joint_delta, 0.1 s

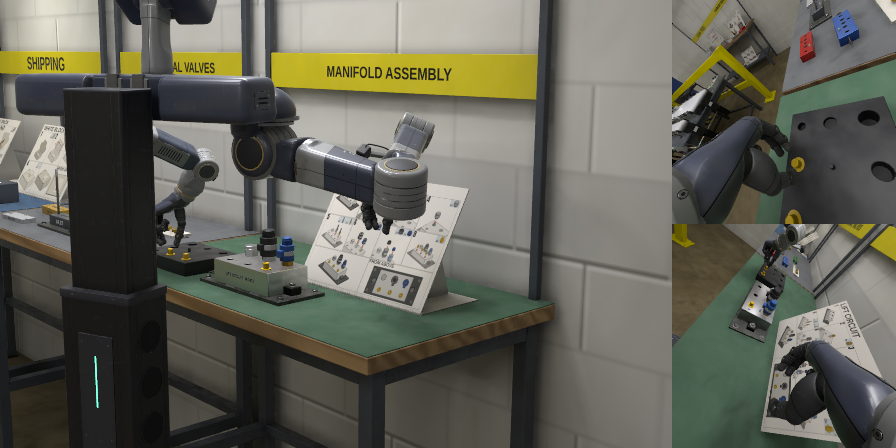R joints 94 82 -79 110 109 -75 -40, 374 -314 199, -1 0 -100, 59 81 0, 43, tips 15 18 124, 24 75 125, 6 76 125, -10 40 66, -22 39 59. L joints 35 95 -120 71 79 -89 136, 532 362 75, -1 0 -100, 16 -99 0, 25, tips 15 -27 124, 24 -67 125, 6 -67 125, -10 -40 66, -22 -39 60. Torso joints 663. Base. Camera -1443 -1138 571, 88 45 -18, 45 -89 0

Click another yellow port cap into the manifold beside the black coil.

R500500500500500500500499t500500500m500500500r500500499l500500499 L501493499499493508506501t500500500m500500500r500500500l500500500 B500500500
